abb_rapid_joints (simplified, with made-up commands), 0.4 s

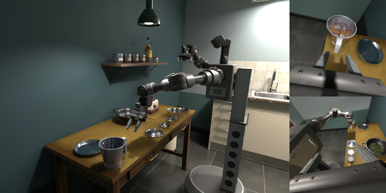R joints 101 38 -53 106 -63 47 -91, 419 -69 580, -27 83 -49, 95 30 -2, 110. L joints 87 73 -106 80 -75 -43 5, 434 771 168, 4 71 -71, 100 -6 0, 52. Torso joints 777. Camera -173 1601 612, 51 -83 -22, -85 -53 2
T_ROB_R: MoveAbsJ [100.8,37.6,-53.4,106.3,-62.9,46.8,-91.2], v10, fine, tool0;
T_ROB_R: g_MoveTo 110.0;
T_ROB_L: MoveAbsJ [86.8,73.3,-105.6,80.2,-75.1,-42.9,5.0], v10, fine, tool0;
T_ROB_L: g_MoveTo 51.9;
Set_torso [776.8];

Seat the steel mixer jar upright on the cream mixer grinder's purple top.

T_ROB_R: MoveAbsJ [100.8,37.5,-53.4,106.2,-62.9,46.7,-91.2], v10, fine, tool0;
T_ROB_L: MoveAbsJ [85.6,73.3,-105.8,79.0,-72.6,-42.5,3.4], v20, fine, tool0;
